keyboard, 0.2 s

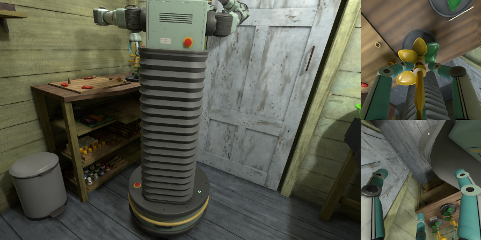R 136 -54 1229, 0 100 0, -100 0 8, 142, tips 0 -82 147, 71 41 147, -71 41 147. L -345 109 1550, 1 100 0, 52 0 85, 36, tips 0 26 146, 22 -13 146, -23 -13 146. Base. Camera 1117, 2 39 92, 100 -6 0

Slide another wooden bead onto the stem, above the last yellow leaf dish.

L> r19 index 1 0 0
